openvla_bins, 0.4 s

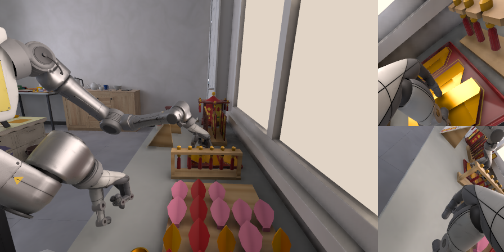R -191 229 502, 15 97 19, 28 -23 93, 26, tips 15 21 122, 17 80 124, 7 47 80, -11 44 72. L 56 133 945, -5 96 27, -100 -6 0, 12, tips 16 -30 122, 18 -70 123, 7 -48 72, -11 -45 64. Base. Camera 412, 2 -96 -27

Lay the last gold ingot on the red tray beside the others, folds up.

128 128 128 128 128 128 66 128 128 128 128 128 128 128 128 128 128 128 128 128 132 128 128 128 128 0 128 128 128 128 128 128 128 128 128 128 128 128 128 128 128
